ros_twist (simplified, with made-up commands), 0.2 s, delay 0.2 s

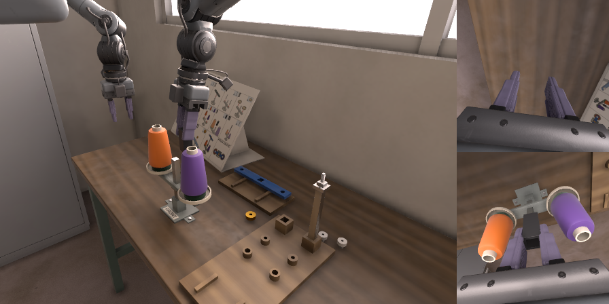R 314 4 235, -20 2 -98, -8 -100 0, 24. L 282 382 171, 0 0 -100, 99 -13 0, 42. Base. Camera -9 -592 528, 54 70 -46, 80 -61 1

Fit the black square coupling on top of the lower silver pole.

right_twist: {linear: {x: -0.056, y: 0.007, z: -0.058}, angular: {x: 0.00, y: -0.02, z: 0.13}}
right_gripper: {position: 0.000}
left_twist: {linear: {x: 0.000, y: 0.000, z: 0.000}, angular: {x: 0.00, y: 0.00, z: 0.00}}
left_gripper: {position: 0.042}
cmd_vel: {linear: {x: 0.000, y: 0.000}, angular: {z: 0.00}}
